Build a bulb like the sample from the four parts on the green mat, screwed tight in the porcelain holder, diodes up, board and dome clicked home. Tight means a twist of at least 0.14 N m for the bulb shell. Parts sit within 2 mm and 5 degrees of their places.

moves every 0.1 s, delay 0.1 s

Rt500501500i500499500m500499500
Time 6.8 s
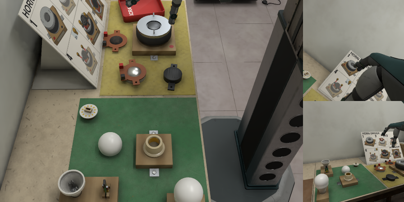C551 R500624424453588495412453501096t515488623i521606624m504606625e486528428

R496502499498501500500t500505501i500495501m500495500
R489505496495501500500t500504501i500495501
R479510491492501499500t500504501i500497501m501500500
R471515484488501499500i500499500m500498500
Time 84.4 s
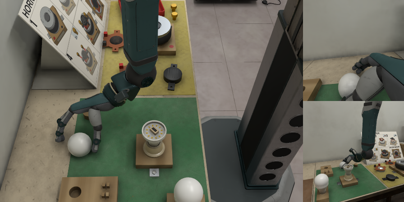C551 R453678363476567429405500532081t515499624i521595626m504595625e502558398

Ri500496500m500495500
Rt500504500i500496500m500495500
Rt500504500i500496500m500495500
Rt500504500i500496500m500495500
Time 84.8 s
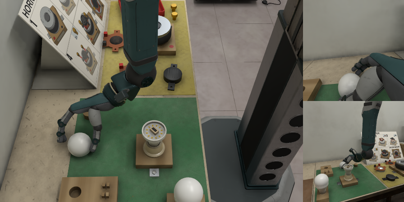C551 R453678364476567429405500532069t515505624i521589626m504588625e502558398

Rt500504500i500496500m500495500
Rt500504500i500496500m500495500
Rt500504500i500496500m500495500
Rt500504500i500496500m500495500
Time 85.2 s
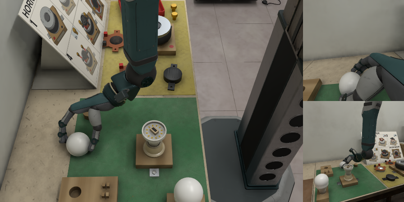C551 R453678364476567429405500532059t515509624i521585626m504582625e502558398

Rt500504500i500496500m500495500
Rt500499500i500495500m500501500
Ri500495500m500501500
Ri500495500
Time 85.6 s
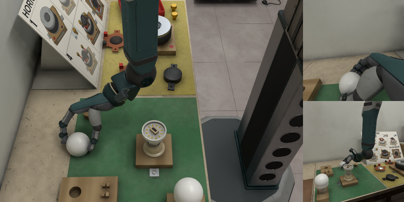C551 R453678364476567429405500532055t515510625i521579626m504580626e502558398

Ri500494500
Rt500506500i500497500m500498500
Rt501515499i500494499m500496499
Rt501522498i500490498m500493499
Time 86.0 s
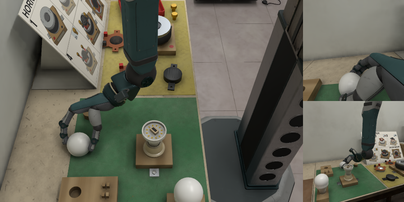C551 R453678364476567429405500532053t515509625i521576626m504580625e502558398

R500499500t501521497i499488497
R500491500t501521497i499485497m500491498
R502482500
R509472499500499500500
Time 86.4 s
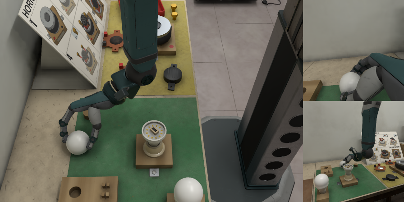C551 R453676364476567429405500532049t515513624i521576625m504578625e501556397

R518465498500498500500
R528462497500496500500
R537462495500495500500
R544467494500494500500
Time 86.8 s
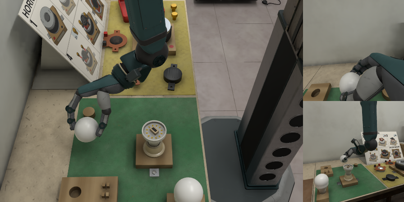C551 R463660363479567429404500529048t515513625i521575625m504577625e497541393

R549474493500493500500
R552481493499492500500
R553485493499491500500
R550489493499491500500
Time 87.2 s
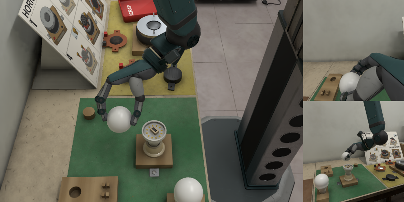C551 R484650362486567427402500518048t515513625i521575625m504577625e500532385

R543494493499492500500
R528505495499494499500
R513512497
R504509499
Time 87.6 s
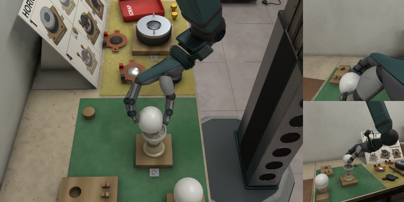C551 R498648360493567426400500509048t515513625i521575625m504577625e505533378

R502503499
hold
R500500500
R500501500
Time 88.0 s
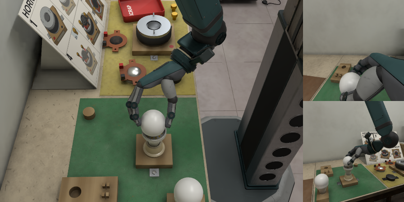C551 R500651360494567426400500509048t515513625i521575625m504577625e506536377

R501503500500499500500
R503505499
R502506499
R501506500
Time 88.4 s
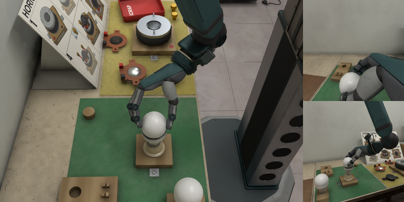C551 R500652359494567426400500508048t515513625i521575625m504577625e507537377

R500506501
R500506501
R500506500
R500506500
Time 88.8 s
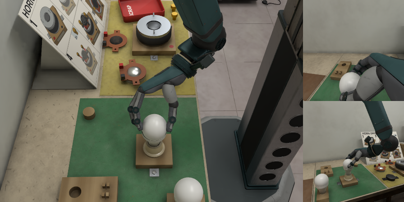C551 R501655359494567426400500508048t516513625i521575625m504577625e507540377

R500506500
hold
Rt499521496m500494499
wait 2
R499503500
R499501500
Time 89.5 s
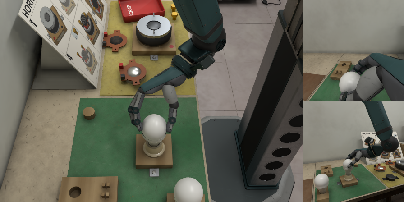C551 R501655360494566425400500508048t517513624i521575625m504577625e507540377

R500499499
R500498499
hold
R500499500
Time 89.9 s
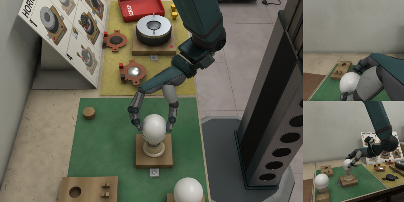C551 R501655359494567426400500508048t515513624i521575625m504578625e507540377

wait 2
R500500500t500510499i500493499m500496500
Rt500501500i500501500m500500501
Rt500498500i500502500m500502500
Rt500497500i500504500m500504500
Rt500492500i500513500m500511499
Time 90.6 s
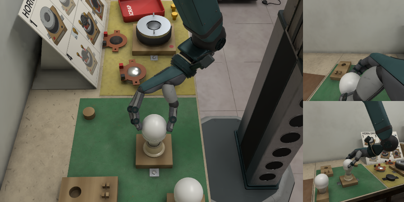C551 R500655360494567426400500508053t515510624i521577625m504579625e507540377

R500499500t500481500i500522500m500520500
R501493504500501500500t500485500i500518500m500516500
R501484509500502500500t500493500
R502475515500503500500t500501500i500501500
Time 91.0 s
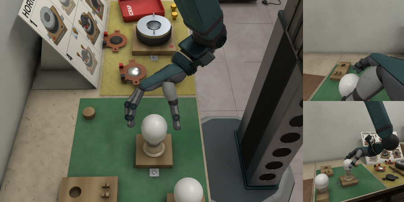C551 R501652361494567426400500509090t515493624i521598626m503598626e507539378

R502469519500504500500
R502466520500504500500
R502467518500504500500
R502473514500503500500
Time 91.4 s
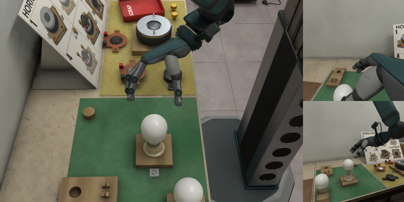C551 R501639369489567427401500515089t515495625i521598626m504599625e502529380

R502482510499503500500
R501491506
hold
hold
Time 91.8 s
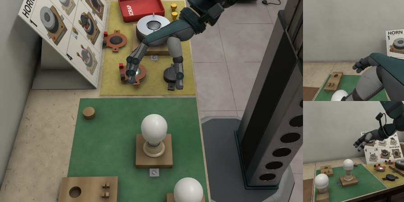C551 R502632373487567427402501518089t515495625i521598626m504599625e500522383

hold
hold
hold
hold
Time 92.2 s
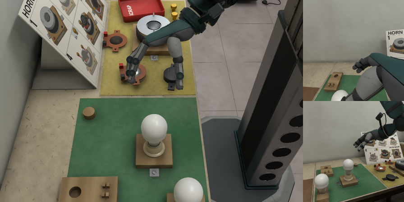C551 R502632373487567427402500518089t515495625i521598626m504599625e500523383

hold
hold
hold
hold
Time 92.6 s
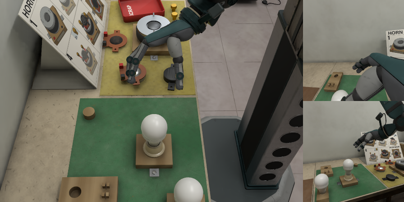C551 R502632373487567427402500518089t515495625i521598626m504599625e500523383

done
